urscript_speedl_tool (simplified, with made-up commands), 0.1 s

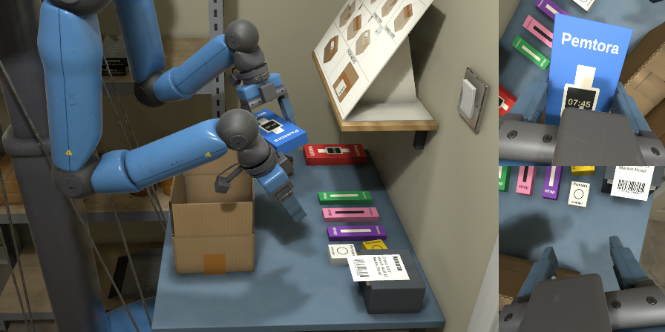R 85 638 883, 46 87 19, 38 0 -92, 70. L 61 574 1081, 34 92 -20, -85 21 -48, 78. Base. Camera 834, 0 53 85, 100 -1 0

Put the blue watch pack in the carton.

right: speedl(in_tool([0.000, 0.000, 0.000, 0.00, 0.00, 0.00]), a=5)
right: rq_move(65)
left: speedl(in_tool([0.042, 0.290, -0.002, -0.23, 0.00, 0.59]), a=5)
left: rq_move(69)
set_base([0.000, 0.000, 0.00])
